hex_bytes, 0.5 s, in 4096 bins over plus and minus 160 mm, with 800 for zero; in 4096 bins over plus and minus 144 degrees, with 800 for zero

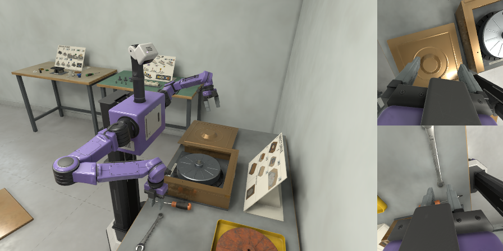R -117 843 799, 0 100 0, -93 0 38, 32. L 190 666 1511, 27 93 -26, -70 0 -72, 94. Base. Camera 941, 2 47 88, 100 -3 0

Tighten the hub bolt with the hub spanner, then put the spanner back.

95F7E8B03800800800A82800800800800800800014800800800
